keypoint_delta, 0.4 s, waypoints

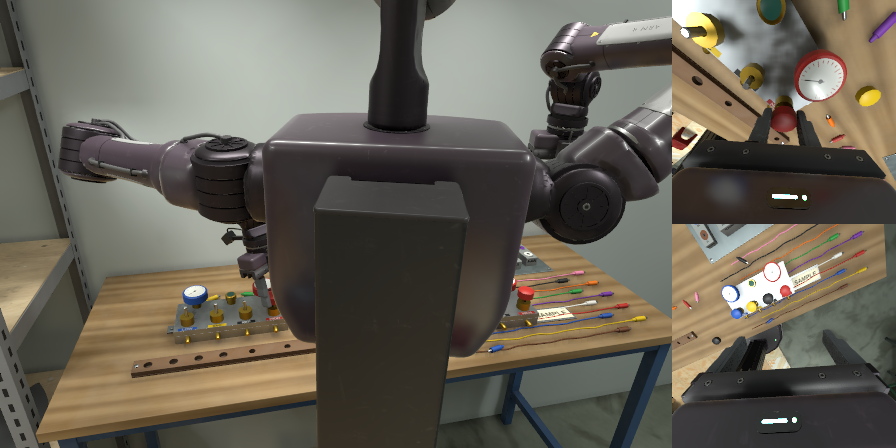R 434 329 861, 0 100 0, 99 0 -14, 110. L -140 594 878, 18 98 -11, 54 0 84, 34. Base. Camera 673, 0 42 91, 100 -1 0

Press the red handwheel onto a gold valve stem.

R500501499500499501500499501 L500500500506501510493501489 B500500500
